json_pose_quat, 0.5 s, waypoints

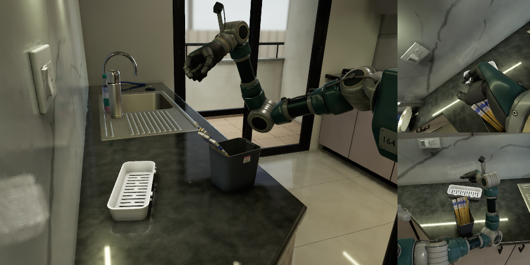R 503 -316 359, 35 84 -41, 81 -49 -32, 12, tips 15 28 124, 15 67 126, 6 44 74, -10 40 66, -22 39 60. Camera 759 454 483, -30 -89 -35, -95 32 1
{"arm": {"position": [0.503, -0.316, 0.359], "rotation": [0.377, -0.771, -0.333, -0.390], "gripper": 0.012, "thumb": [0.015, 0.028, 0.124], "index": [0.015, 0.067, 0.126], "middle": [0.006, 0.044, 0.074], "ring": [-0.010, 0.040, 0.066], "little": [-0.022, 0.039, 0.060]}}

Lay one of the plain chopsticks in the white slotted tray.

{"arm": {"position": [0.511, -0.235, 0.344], "rotation": [0.392, -0.742, -0.482, -0.251], "little": [-0.021, 0.039, 0.060]}}
